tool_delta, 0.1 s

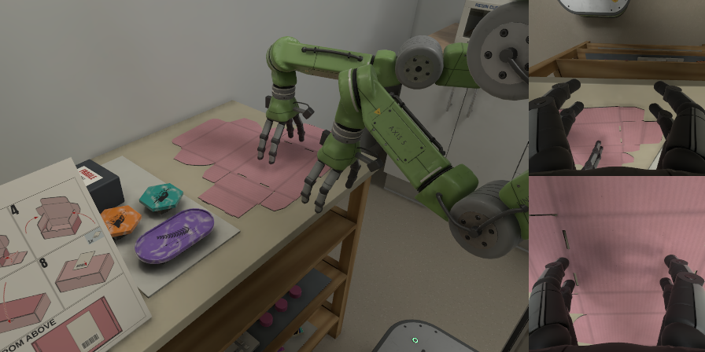R 55 566 972, 1 100 0, -59 0 -81, 126, tips 18 -74 147, 18 74 147, -18 74 147, -18 -74 147. L 148 534 724, -12 99 11, -67 0 -74, 101, tips 18 59 147, 18 -58 147, -18 -58 147, -18 58 147. Base. Camera 603, 1 57 82, 100 -1 0

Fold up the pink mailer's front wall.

R497502524500499500500r500500500 L522488512500497500487t500496500i500511500m500511500r500489500 B500500500
